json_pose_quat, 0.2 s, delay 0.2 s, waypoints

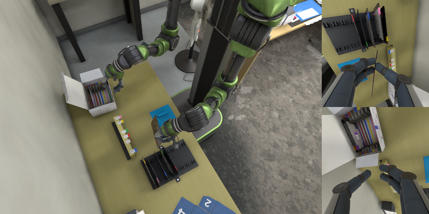R 562 -95 1026, 36 4 -93, -86 41 -32, 18, tips 0 -18 146, 12 17 146, -12 17 146. L 491 274 1023, 27 -13 -95, 87 -38 30, 0, tips 0 7 144, 12 -7 146, -12 -7 146. Base. Camera 673 537 1963, -25 -38 -89, -84 55 0
{"right": {"position": [0.562, -0.095, 1.026], "rotation": [0.165, -0.538, 0.822, -0.085], "gripper": 0.018, "thumb": [0.000, -0.018, 0.146], "index": [0.012, 0.017, 0.146], "middle": [-0.012, 0.017, 0.146]}, "left": {"position": [0.491, 0.274, 1.023], "rotation": [0.132, 0.827, 0.541, 0.079], "gripper": 0.000, "thumb": [0.000, 0.007, 0.144], "index": [0.012, -0.007, 0.146], "middle": [-0.012, -0.007, 0.146]}, "base": [0.000, 0.000, 0.000]}

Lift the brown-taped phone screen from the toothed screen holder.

{"right": {"position": [0.508, -0.003, 1.051], "rotation": [0.272, -0.460, 0.836, -0.123], "thumb": [0.000, -0.019, 0.146], "index": [0.012, 0.016, 0.146]}, "left": {"position": [0.517, 0.183, 1.045], "rotation": [0.174, 0.859, 0.447, 0.178], "thumb": [0.000, -0.013, 0.134], "index": [0.012, 0.010, 0.138], "middle": [-0.012, 0.009, 0.138]}, "base": [0.000, 0.001, 0.000]}
